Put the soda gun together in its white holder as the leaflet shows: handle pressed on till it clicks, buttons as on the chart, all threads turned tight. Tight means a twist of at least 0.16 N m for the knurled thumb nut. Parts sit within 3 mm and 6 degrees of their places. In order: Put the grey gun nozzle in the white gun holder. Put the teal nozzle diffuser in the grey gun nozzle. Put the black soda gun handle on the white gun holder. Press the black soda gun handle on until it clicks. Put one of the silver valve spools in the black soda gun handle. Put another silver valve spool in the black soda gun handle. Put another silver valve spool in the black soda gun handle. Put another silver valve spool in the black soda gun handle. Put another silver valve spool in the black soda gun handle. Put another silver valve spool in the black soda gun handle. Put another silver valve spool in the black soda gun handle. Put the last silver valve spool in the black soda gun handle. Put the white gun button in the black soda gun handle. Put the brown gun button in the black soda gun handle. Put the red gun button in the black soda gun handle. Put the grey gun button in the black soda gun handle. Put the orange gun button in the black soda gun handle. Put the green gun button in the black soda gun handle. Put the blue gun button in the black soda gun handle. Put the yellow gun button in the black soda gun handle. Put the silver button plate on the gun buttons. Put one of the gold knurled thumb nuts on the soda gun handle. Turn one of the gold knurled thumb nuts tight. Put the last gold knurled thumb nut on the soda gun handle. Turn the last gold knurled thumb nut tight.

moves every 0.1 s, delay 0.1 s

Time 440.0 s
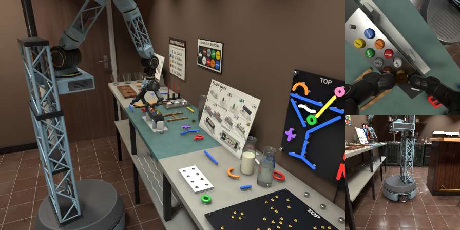C521 R465633628500600499402500521022t500476658i530623658m500522661r470623659e423461595

hold
hold
Rt500502500m500498500r500502498
R500500500500502501500t500505500m500494500
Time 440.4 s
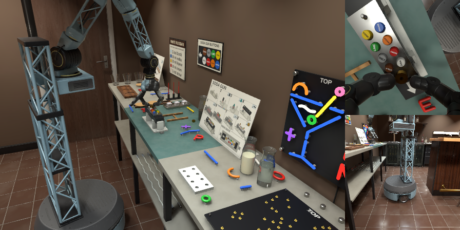C521 R465633628501600500401501516022t500476658i530623658m500522661r470623659e423461595

R500500501500503501500
R500500500500504500500t500504500m500494500
Rt500499500m500494500
R499500500500506500500t500502498i500501499m500495497r500502498
